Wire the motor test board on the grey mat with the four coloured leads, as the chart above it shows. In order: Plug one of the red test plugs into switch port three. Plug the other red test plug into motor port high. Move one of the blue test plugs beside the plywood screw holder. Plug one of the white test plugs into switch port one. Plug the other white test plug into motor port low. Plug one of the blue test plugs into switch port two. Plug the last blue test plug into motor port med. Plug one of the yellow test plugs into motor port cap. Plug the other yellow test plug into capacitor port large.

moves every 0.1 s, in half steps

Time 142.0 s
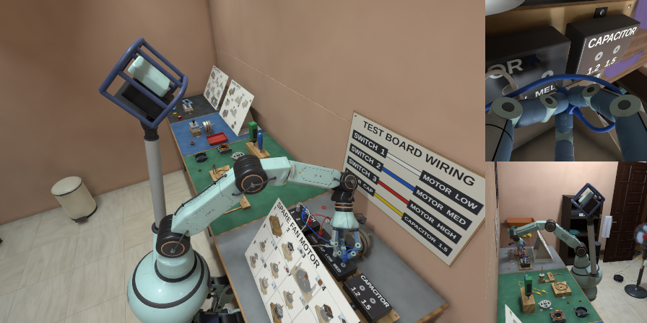C537 R572699372491572432493431428004t500494643i512503645m488504645e495627404

R497516496
R497512494
R499510496
R498508498
Rt500504498
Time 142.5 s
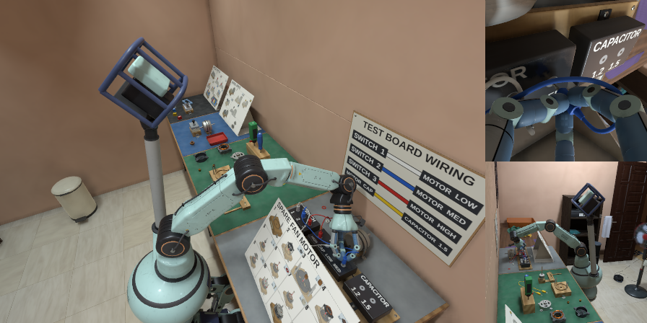C537 R571701371492572431493430428004t500495642i512503645m489504645e495627404

hold
Rm515493492
R500504498
R500498498i484494492
R500494500
R502496502t500504498
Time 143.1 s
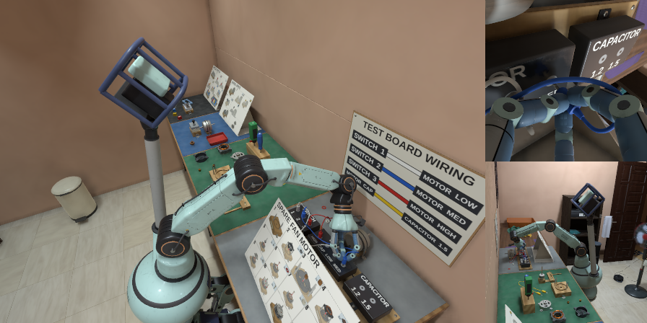C537 R571701371492572431493431428004t500494643i512503645m488504645e495627403

R501502504m516494491
R502508502
R500510498t500505497
hold
hold
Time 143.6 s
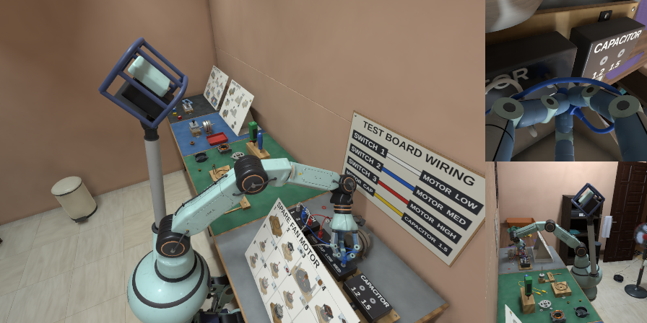C537 R572701372492572431493430428003t500495642i511503645m489504645e496627404

hold
R498502498t500504498
R498500498
R500502498
R500504498
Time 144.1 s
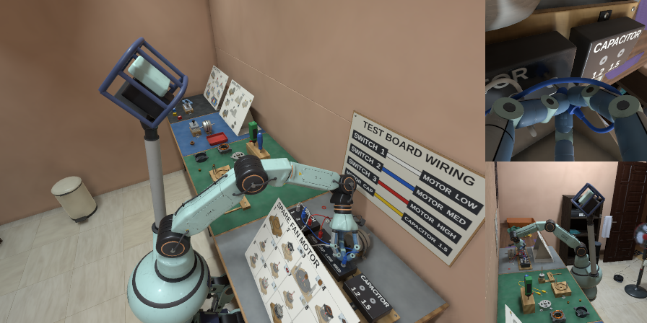C537 R572701372492572431493431428003t500495643i511503645m488504645e495627404

R498506498
R498508498
hold
hold
hold
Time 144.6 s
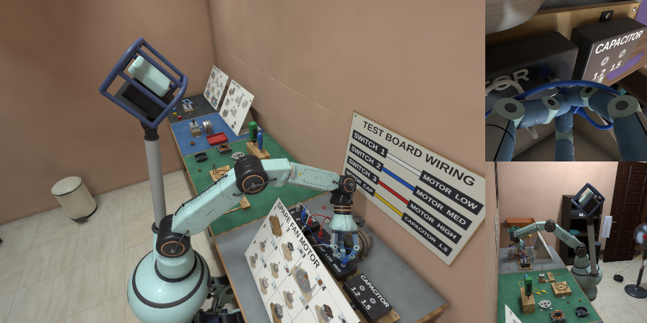C537 R571702371492572431493430428001t500496642i511502645m490503645e496627404

R500500500m515494492
R500500502
R500502502
R500504502t500504498i484496491
hold
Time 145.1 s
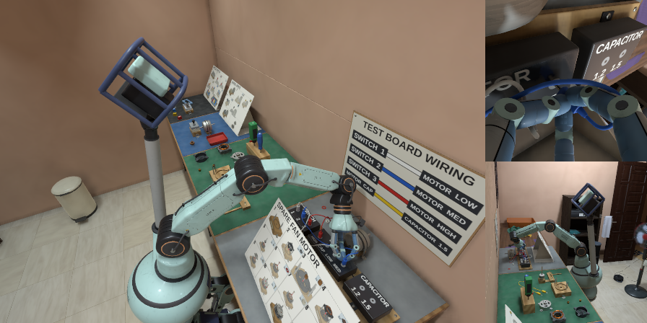C537 R571702372492572431493430428001t500496642i511502645m490503645e496627404

R500504500i484495491
Rm515494491
hold
hold
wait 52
R500500502
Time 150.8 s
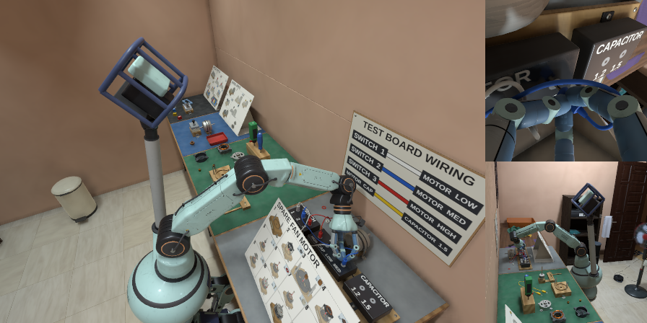C537 R571702372492572431493430429001t500497642i511502645m490503645e496628404

R499500506
R501504506
R501506504
R500510502
R500512500
